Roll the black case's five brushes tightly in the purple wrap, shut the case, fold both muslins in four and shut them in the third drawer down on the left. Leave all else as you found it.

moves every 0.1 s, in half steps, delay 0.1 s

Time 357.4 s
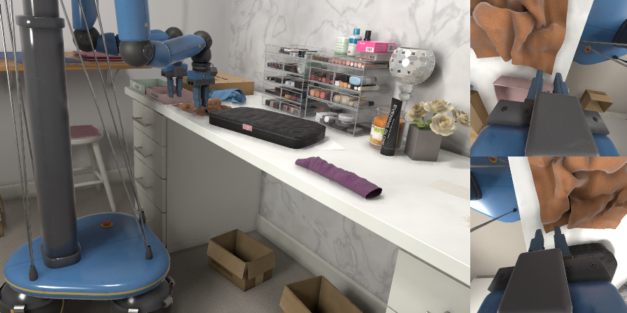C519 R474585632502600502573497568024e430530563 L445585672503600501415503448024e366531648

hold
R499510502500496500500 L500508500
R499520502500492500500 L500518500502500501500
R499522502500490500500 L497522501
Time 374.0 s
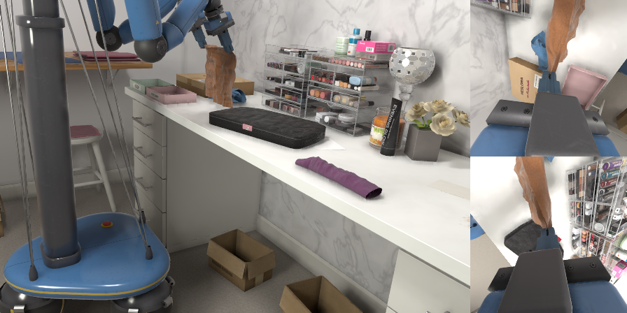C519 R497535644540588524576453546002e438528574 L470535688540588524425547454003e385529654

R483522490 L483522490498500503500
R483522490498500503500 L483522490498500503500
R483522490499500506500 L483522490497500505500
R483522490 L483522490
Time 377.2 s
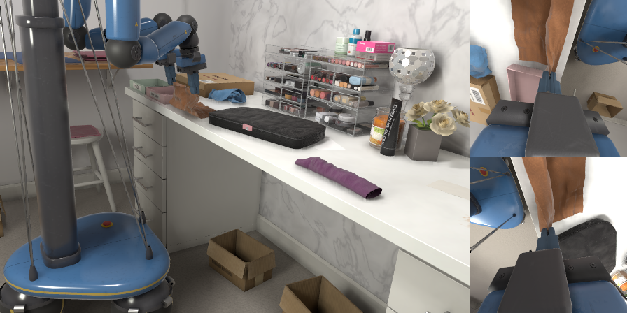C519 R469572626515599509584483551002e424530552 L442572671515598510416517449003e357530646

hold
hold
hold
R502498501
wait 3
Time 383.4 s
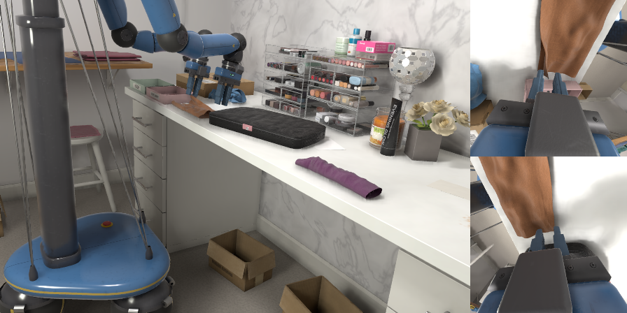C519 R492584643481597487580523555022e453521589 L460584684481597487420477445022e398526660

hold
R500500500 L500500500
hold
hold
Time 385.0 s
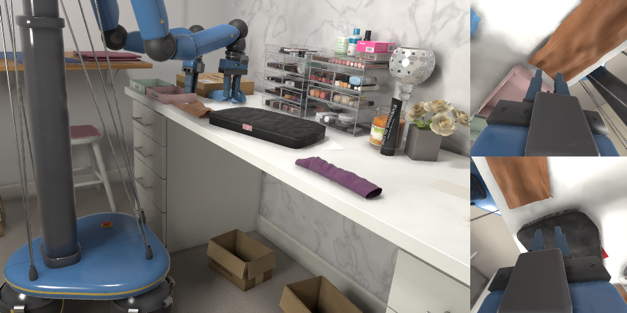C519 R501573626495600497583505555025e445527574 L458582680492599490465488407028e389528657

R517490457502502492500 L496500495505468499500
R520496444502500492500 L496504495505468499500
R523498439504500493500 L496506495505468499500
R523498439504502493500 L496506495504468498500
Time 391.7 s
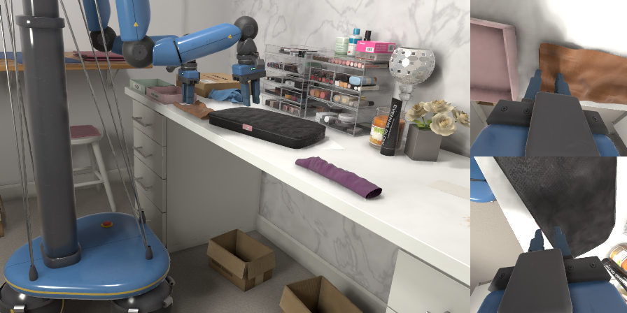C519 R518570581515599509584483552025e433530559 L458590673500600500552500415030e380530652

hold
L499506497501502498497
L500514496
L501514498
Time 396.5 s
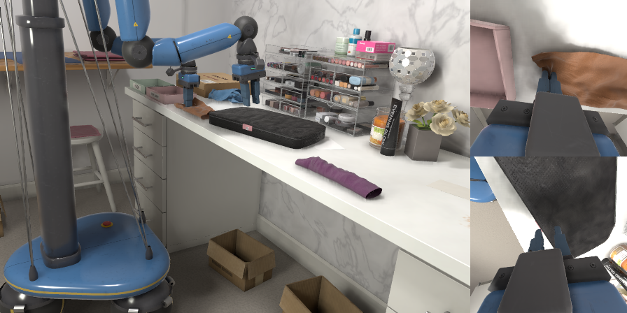C519 R518570581515599509584483552025e433530559 L458594672501600500552500414005e381530652

hold
hold
hold
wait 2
L500506500499500502505
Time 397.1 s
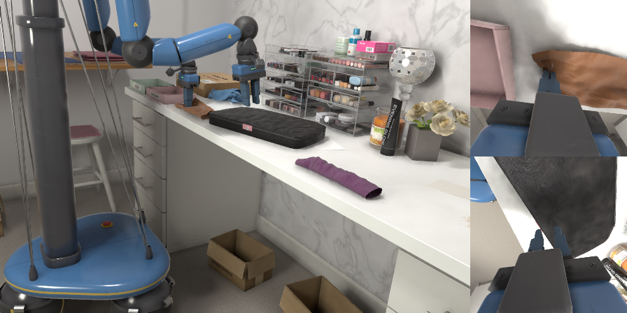C519 R518570581515599509584483552025e433530559 L458594672501600501552500414003e380530652

hold
hold
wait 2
L500496500
L498492499
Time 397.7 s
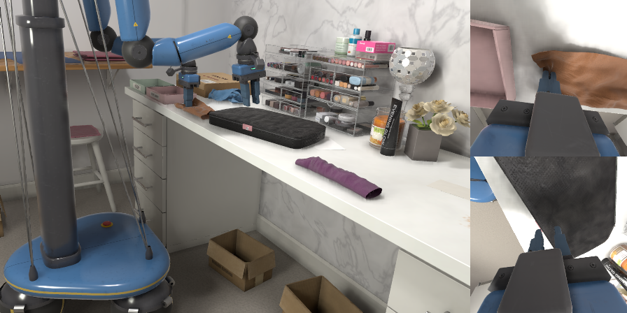C519 R518570581515599509584483552025e433530559 L458594672500600500552500414003e381530652

L498488499
L501484498
L502482497
L503480495502500501500
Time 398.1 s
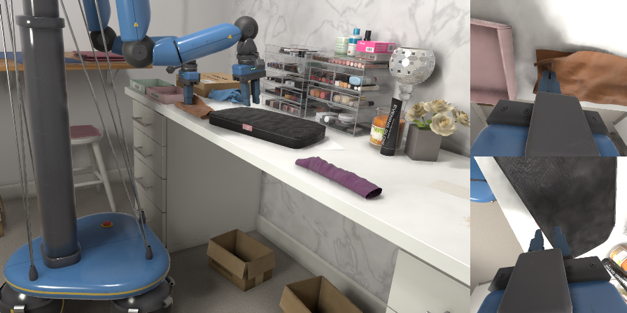C519 R518570581515599509584483552025e433530559 L458591672500600500552500414003e380530652

L503482495503500502500
L504482493505500503500
L504482493505498503500
L503482495503500502500
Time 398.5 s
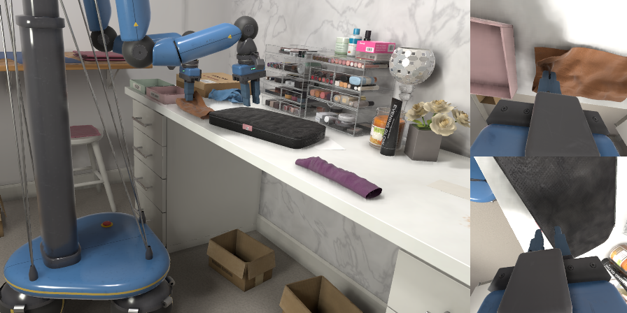C519 R518570581515599509584483552025e433530559 L459587671498600503552503415003e381530652

L502490497502500501500
hold
hold
hold
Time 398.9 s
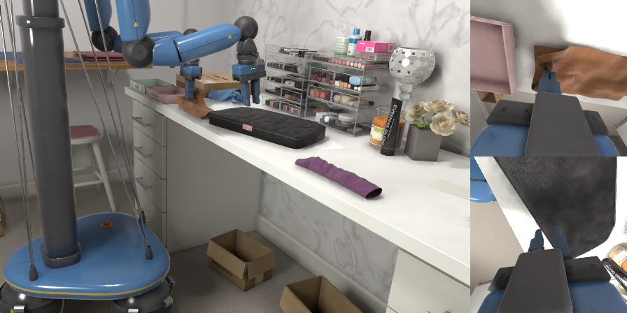C519 R518570581515599509584483552025e433530559 L459585670498600504552505415003e382530652

hold
L499508502498500499490
L499518502497500498500
L499522502497500498500
L499522502497500498500
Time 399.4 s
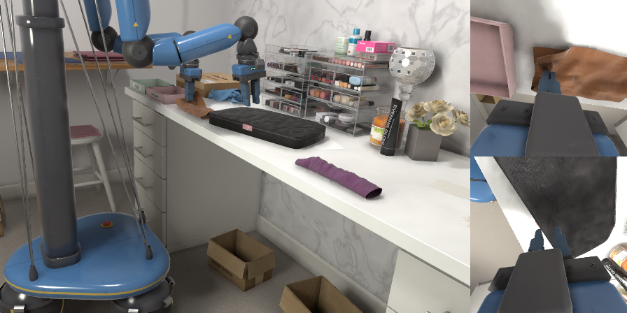C519 R518570581515599509584483552025e433530559 L459588670498600503552503415003e382530652

L499520502497500498500
L499518502497500498524
L501512503
hold
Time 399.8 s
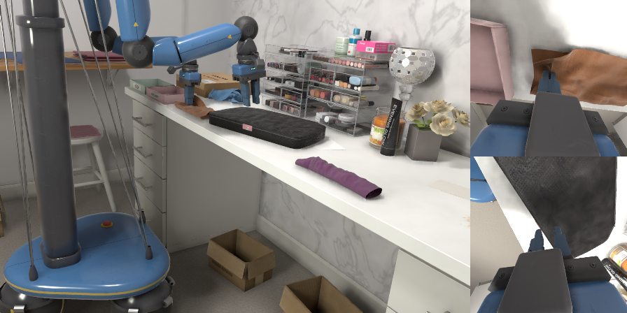C519 R518570581515599509584483552025e433530559 L459592671500600500552500415003e381530652

hold
hold
hold
hold
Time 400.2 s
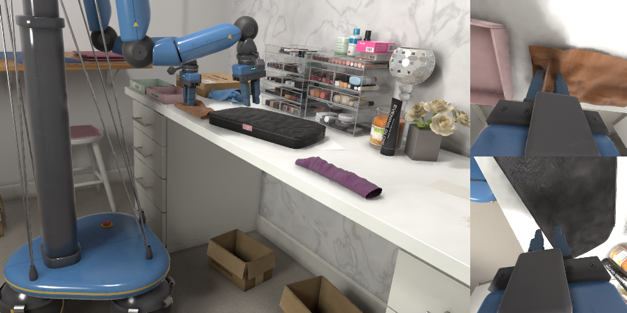C519 R518570581515599509584483552025e433530559 L459592671500600500552500415027e381530652

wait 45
L499498502
hold
L497500501500500500522
L498496499
L500492500
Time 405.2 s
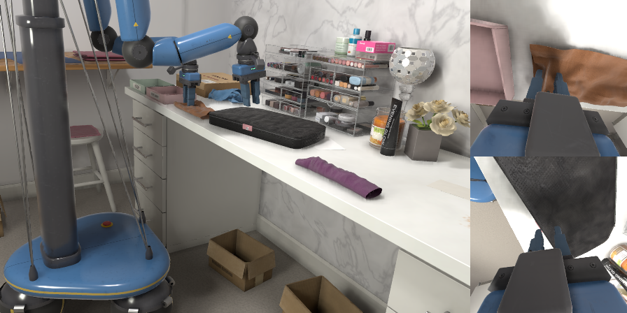C519 R518570581515599509584483552025e433530559 L459592671500600500552500415027e381530652

L501490498
L501490498
L501490498
L501492498
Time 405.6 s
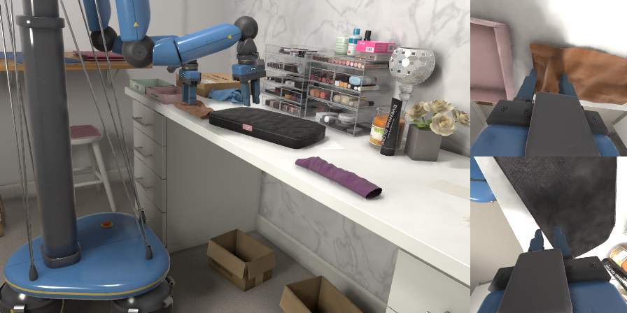C519 R518570581515599509584483552025e433530559 L459590671500600500552500415049e381530652

hold
L500498500
hold
hold
L502512497
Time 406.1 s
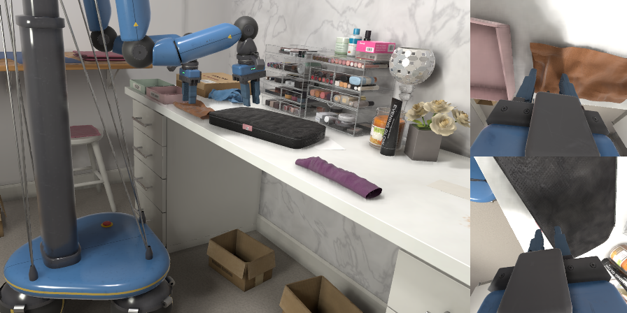C519 R518570581515599509584483552025e433530559 L459589671500600500552500415049e381530652

L503522495
L503518495
L501508498
L500506500
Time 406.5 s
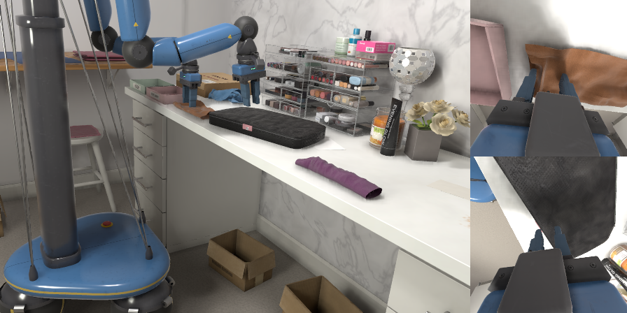C519 R518570581515599509584483552025e433530559 L460593670500600500552500415048e382530652

L500506500
hold
hold
hold
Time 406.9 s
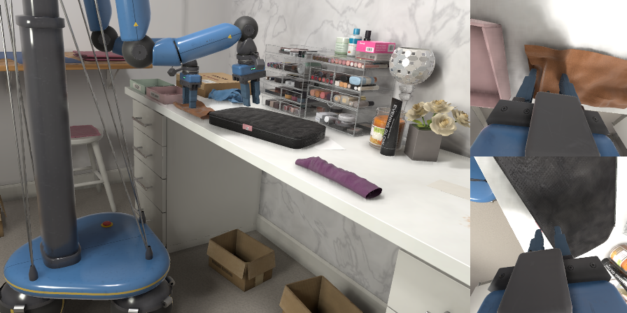C519 R518570581515599509584483552025e433530559 L460594670500600500552500415049e382530652

hold
L497502501
L497504501
L500504500
L500506500
hold
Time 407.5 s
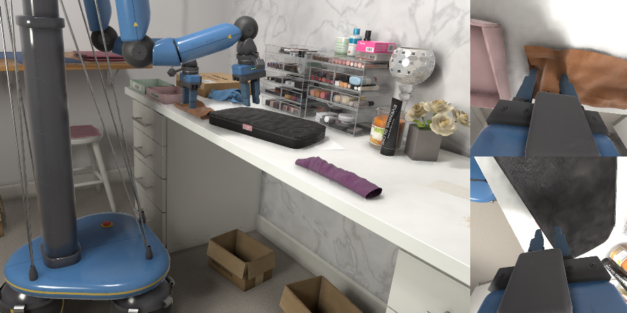C519 R518570581515599509584483552025e433530559 L460594670500600500552500415049e382530652

hold
L500506500498502499500
hold
hold
L500506500500500500495
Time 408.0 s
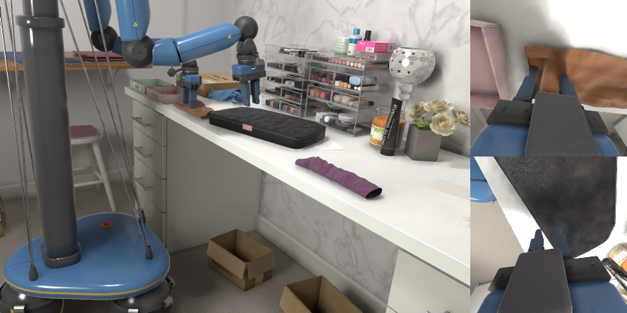C519 R518570581515599509584483552025e433530559 L460594670500600500552500414048e382530652

hold
hold
hold
L498508499
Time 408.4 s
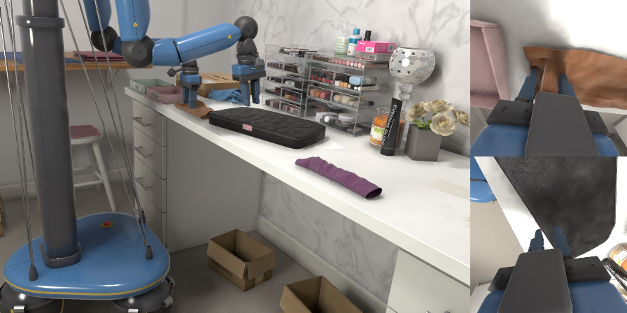C519 R518570581515599509584483552025e433530559 L460594670500600501552500414044e382530652

hold
L498506499498500499495
hold
L500508500499500502496
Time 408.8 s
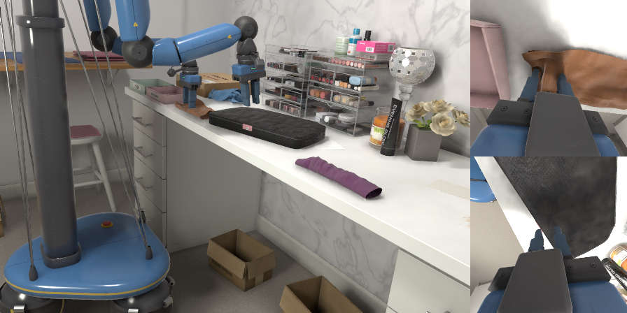C519 R518570581515599509584483552025e433530559 L460594670501600500552500414039e382530652

hold
L498506499498500499495
hold
L498508499498500499496
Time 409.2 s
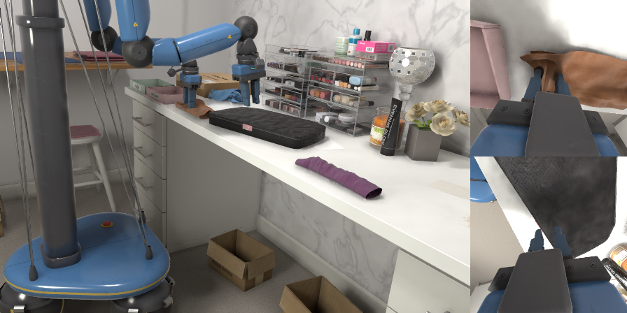C519 R518570581515599509584483552025e433530559 L460594670500600500552500414031e382530652

hold
L498506499499500502496
hold
L498508499500500500495
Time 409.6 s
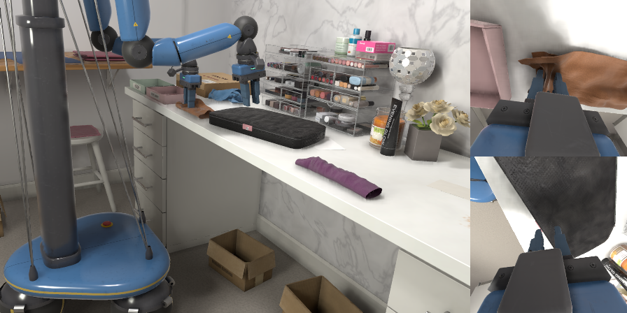C519 R518570581515599509584483552025e433530559 L460594670500600500552500414024e382530652

hold
L498506499497500501496
hold
L499508497500500500495
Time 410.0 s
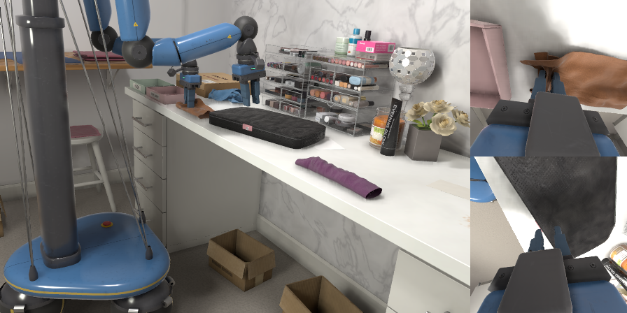C519 R518570581515599509584483552025e433530559 L460594670500600500552500414016e382530652

hold
L498508499498500499497
L498506499
L498506499499500502497
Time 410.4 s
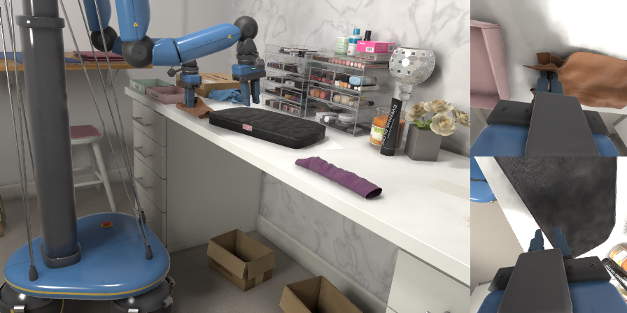C519 R518570581515599509584483552025e433530559 L460594670501600500552500414009e382530652

hold
hold
L497508501
hold
hold
L497506501
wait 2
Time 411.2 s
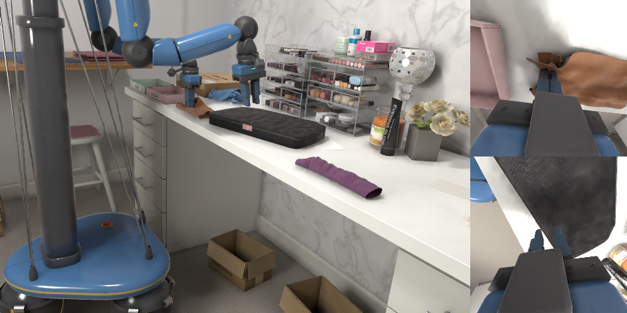C519 R518570581515599509584483552025e433530559 L460594670500600500552500414006e382530652

hold
L500494500
L498488499
L501484498500498500505
L499482497
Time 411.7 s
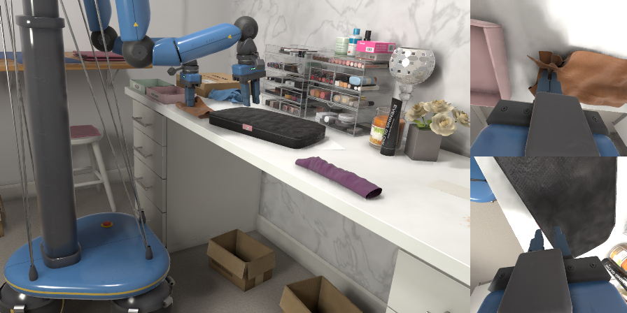C519 R518570581515599509584483552025e433530559 L459593670500600500552500414006e382530652

L500480496502500501500
L503482495
L505484496503500502500
L503484495
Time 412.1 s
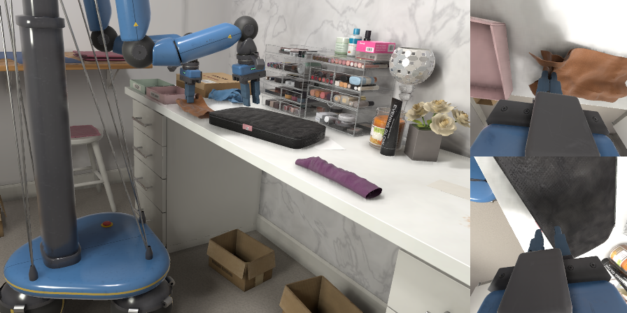C519 R518570581515599509584483552025e433530559 L460589669500600501552501415005e382530652

L504484493503500502500
L503484495
L503484495502500501500
L502486492503500502500
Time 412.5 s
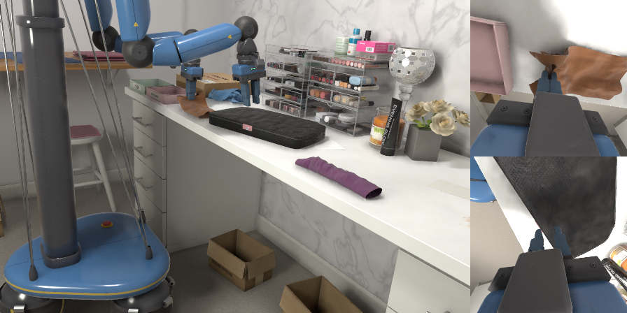C519 R518570581515599509584483552025e433530559 L461585668498600503552504415005e383530652

L505486491
L506488490503500502500
L507488488
L507488488503500502500
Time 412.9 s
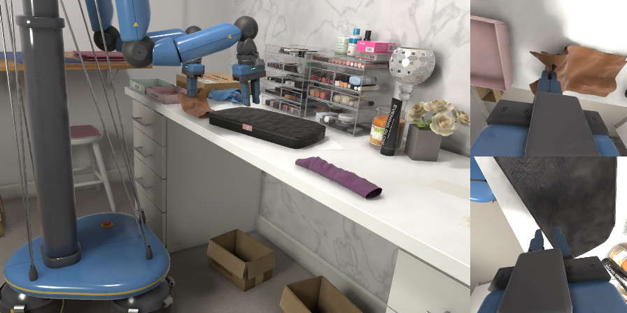C519 R518570581515599509584483552025e433530559 L462582666497600506552506415005e385530651

L506488490
L506490490502500504500
L507490488
L507490488503500502500
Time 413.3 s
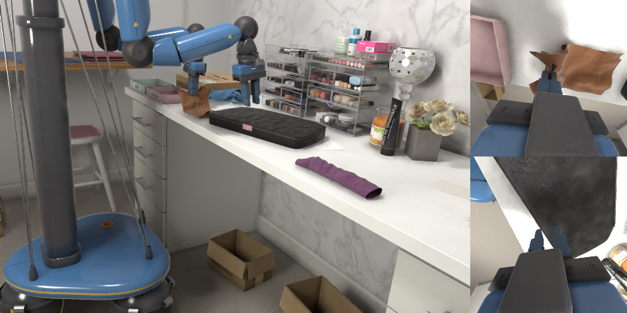C519 R518570581515599509584483552025e433530559 L463580663495600508552509415005e387529651

L507492488
L508494486503500502500
L508496486503500502500
L509498485503500502500
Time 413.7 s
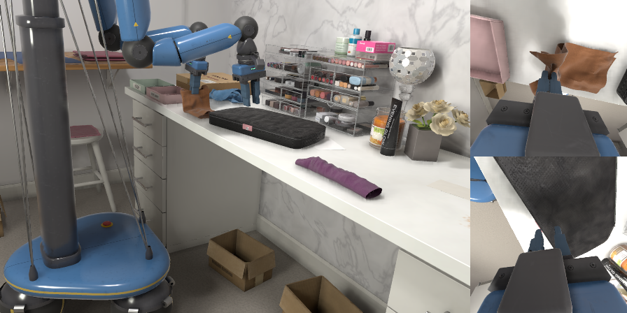C519 R518570581515599509584483552025e433530559 L465578660494599510552512415005e389529650

L509498485503500502500
L508498486503500502500
L507498485505500503500
L507498485
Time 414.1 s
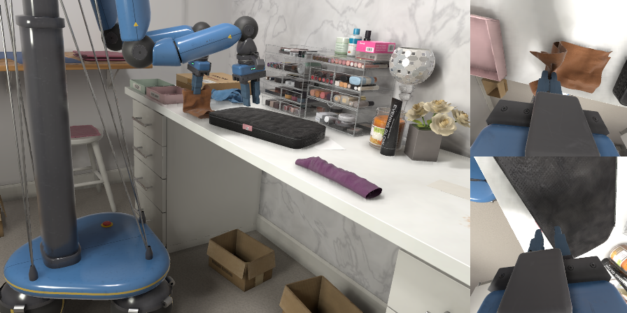C519 R518570581515599509584483552025e433530559 L467577657492599513552515416005e392528649

L508500486503500502500
L508506486503500502500
L508508486
L508508486502500501500
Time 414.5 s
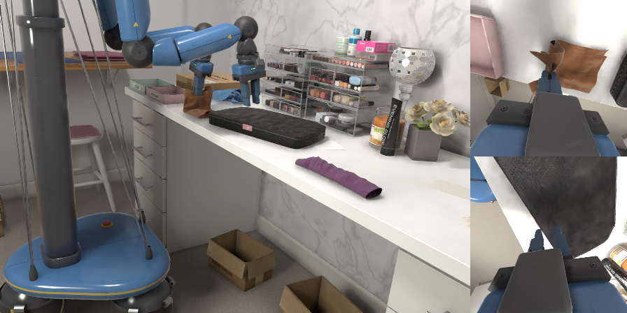C519 R518570581515599509584483552025e433530559 L469578654490598516551519416005e395527648

L507506488503500502500
L507506488
L508508486503500502500
L507508488
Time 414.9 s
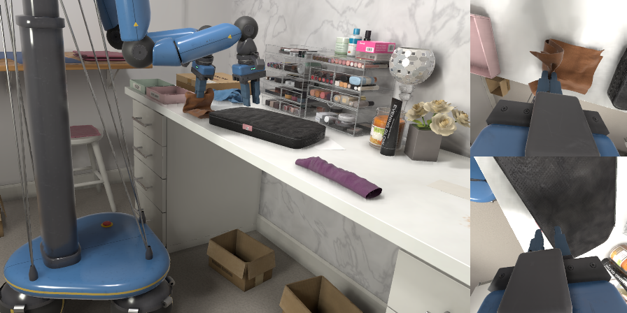C519 R518570581515599509584483552025e433530559 L471580651489598517551521417005e397527647

L504504493
hold
hold
hold
L503504495503500502500
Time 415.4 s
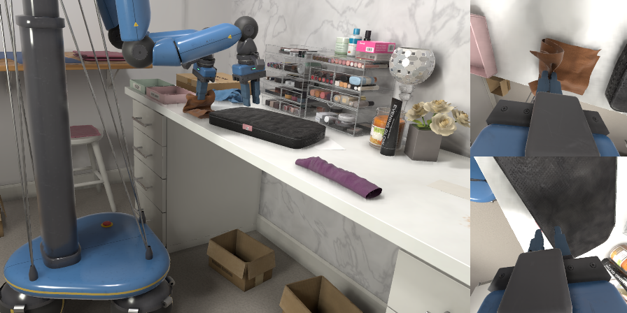C519 R518570581515599509584483552025e433530559 L472581650488598519551522417005e399526647

L507510488507500504500
L508512486507502504500
L507510488507502504500
L507510488507500504500
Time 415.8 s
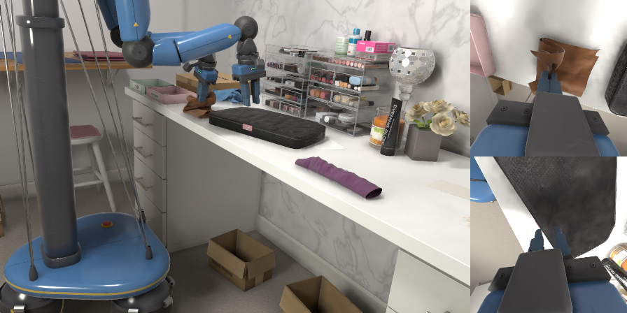C519 R518570581515599509584483552025e433530559 L473583648486597522550526418005e402525645

L506512487507500504500
L505512491507500504500
L504512493505500503500
L504512493504500500500
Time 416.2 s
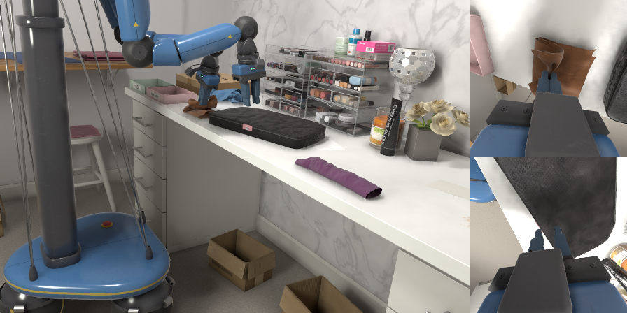C519 R518570581515599509584483552025e433530559 L474585645483595528549532419005e406523643

L504512493506500501500
L503512495505500503500
L503512495505500503500
hold
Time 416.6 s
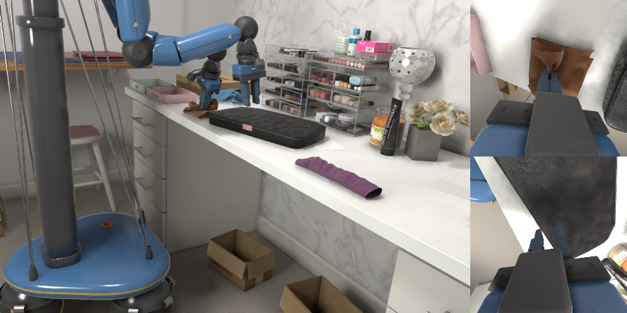C519 R518570581515599509584483552025e433530559 L475588644481593531548536420005e409522641

L501502498
hold
hold
L499500497495500497517
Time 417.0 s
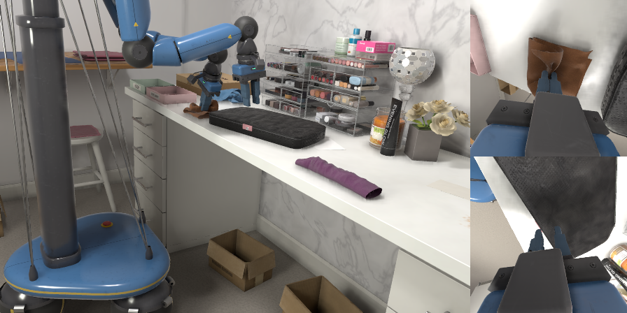C519 R518570581515599509584483552025e433530559 L476589643481593532548538421005e410521641

L501500494490500497500
L503500495489500495500
L503498495490500494500
L503498495490500494500
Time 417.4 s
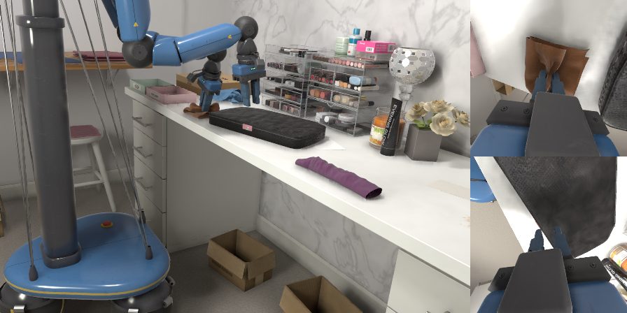C519 R518570581515599509584483552025e433530559 L476589642484595526549531419021e408522642

L503500495490500494528
L503502495490500494500
L504500493491500495500
L504500493493500496500
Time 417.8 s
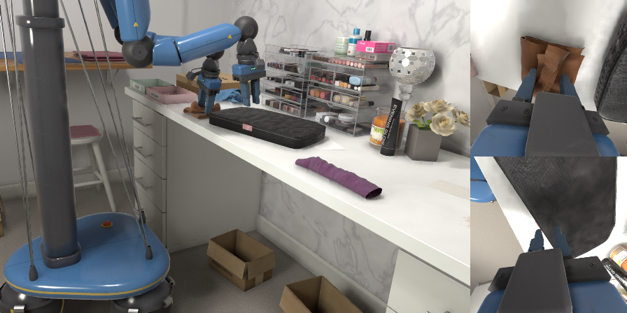C519 R518570581515599509584483552025e433530559 L477589641488598519550522417050e406524643

L504502493493500496500
L501502494491500495500
L501500494491500495500
L503500495491500495500
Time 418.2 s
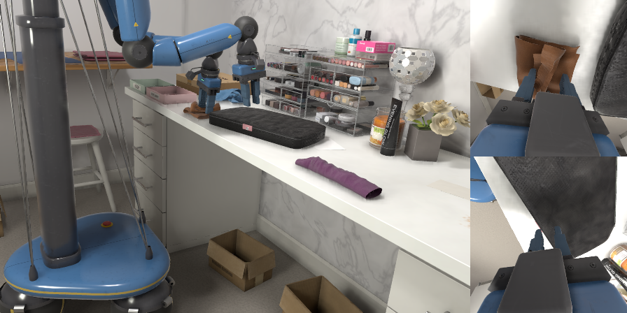C519 R518570581515599509584483552025e433530559 L478590640492599513551515415050e404524644

L505500496493500496500
L502500497
hold
hold
hold
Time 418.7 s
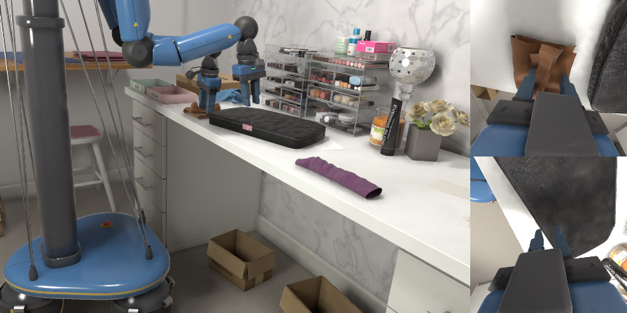C519 R518570581515599509584483552025e433530559 L478590639494599509551511415050e403525645

L500500496493500496497
L501500491488500493500
L499500490487500490500
L500500488487498490500
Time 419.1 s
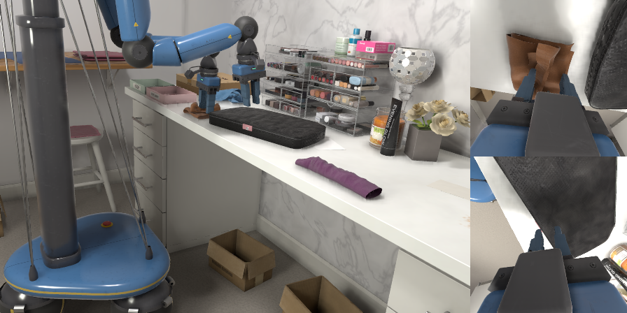C519 R518570581515599509584483552025e433530559 L479590637498600503552504414050e401525645

L500500488486498492500
L502500489488500493497
L503498490488500493500
L503496490486500492500
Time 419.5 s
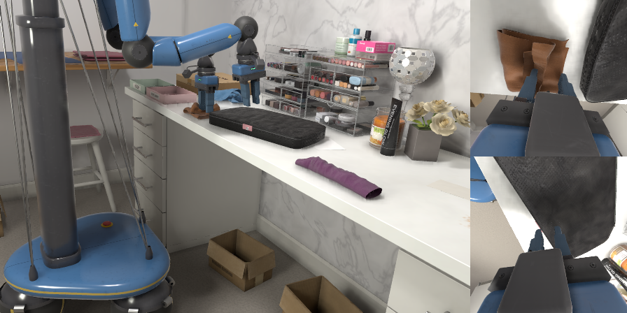C519 R518570581515599509584483552025e433530559 L479590635504600494552492415044e397527647

L503496490486500492500
L503498490486500492500
L503498490488500493500
L503496490490500494500
